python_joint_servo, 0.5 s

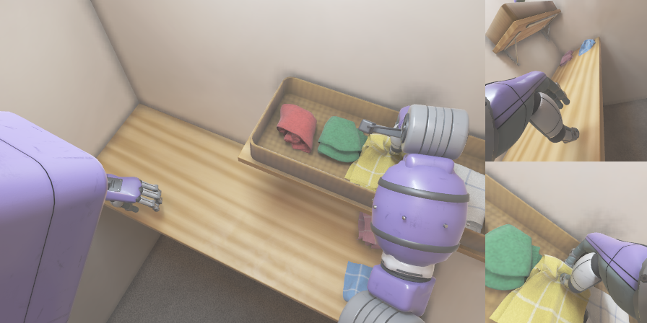R joints 79 32 -25 75 38 -93 12, 625 -288 1136, -4 0 -100, 100 0 -4, 0, tips 16 45 121, 21 58 125, 4 57 123, -12 55 122. L joints 8 39 1 108 84 -66 -60, 371 210 888, 12 -25 -96, -42 86 -28, 47, tips 15 -16 124, 21 -77 126, 4 -78 126, -13 -78 122. Torso joints 505. Base. Camera 183 -213 1748, 42 26 -87, 44 -90 -5
right.servo_j([1.375, 0.550, -0.428, 1.311, 0.665, -1.620, 0.207])
right.gripper.move(0.000)
right.move_thumb(0.016, 0.045, 0.121)
right.move_index(0.021, 0.058, 0.125)
right.move_middle(0.004, 0.057, 0.123)
right.move_ring(-0.012, 0.055, 0.122)
left.servo_j([0.133, 0.689, 0.012, 1.888, 1.461, -1.151, -1.051])
left.gripper.move(0.047)
left.move_thumb(0.015, -0.016, 0.124)
left.move_index(0.021, -0.077, 0.126)
left.move_middle(0.004, -0.078, 0.126)
left.move_ring(-0.013, -0.078, 0.122)
torso.move(0.505)
base.move(0.000, 0.000, 0.000)

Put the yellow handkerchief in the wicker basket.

right.servo_j([1.389, 0.540, -0.435, 1.282, 0.660, -1.616, 0.200])
right.move_thumb(0.015, 0.042, 0.122)
right.move_index(0.021, 0.057, 0.124)
right.move_middle(0.004, 0.059, 0.125)
right.move_ring(-0.013, 0.058, 0.122)
left.move_middle(0.004, -0.077, 0.126)
left.move_ring(-0.013, -0.079, 0.122)
